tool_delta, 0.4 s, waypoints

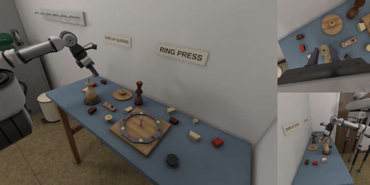R -245 322 731, 37 88 29, 61 1 -79, 34. Base. Camera 498, 2 52 85, 100 -5 0

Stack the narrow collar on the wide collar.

R498513474499500500490 B500500500
